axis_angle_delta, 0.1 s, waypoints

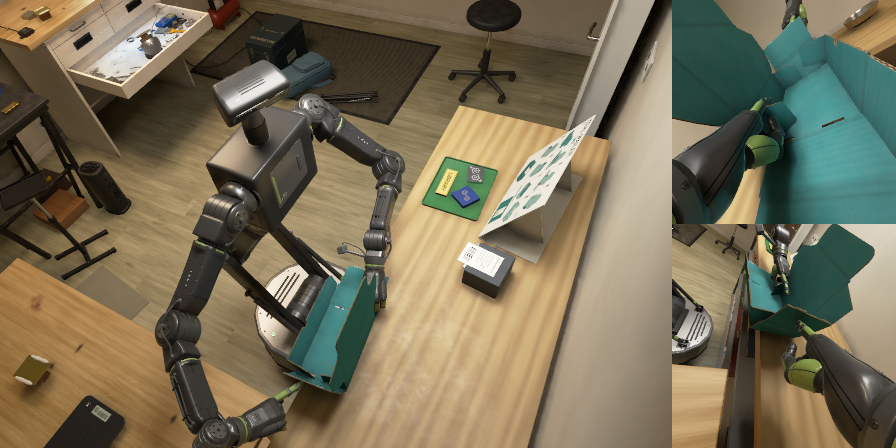R 351 -561 927, 5 11 -99, 43 89 13, 0, tips 31 83 87, 32 149 90, 5 40 64, -10 38 59, -22 38 54. L 414 -167 855, 11 -32 -94, -34 88 -34, 0, tips 29 -85 80, 31 -146 92, 5 -40 64, -10 -38 58, -22 -38 54. Base. Camera 751 -705 2138, -36 49 -79, 87 47 -11

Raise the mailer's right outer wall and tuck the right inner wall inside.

right position: 0.0 0.1 -0.1; rotation: -0.49 -0.26 0.83 0.2; gripper: 0.0; thumb: 0.0 0.0 -0.1; index: -0.3 0.0 0.0; middle: 0.0 -0.1 0.0; ring: 0.0 -0.1 0.0; little: 0.1 0.0 0.0
left position: -0.1 0.3 -1.2; rotation: 1.00 0.04 -0.02 2.2; thumb: 0.1 0.0 0.1; index: 0.1 0.5 0.7; middle: 0.0 0.0 0.0; ring: 0.0 0.0 0.0; little: 0.0 0.0 0.0
base: 0.0 0.0 0.0
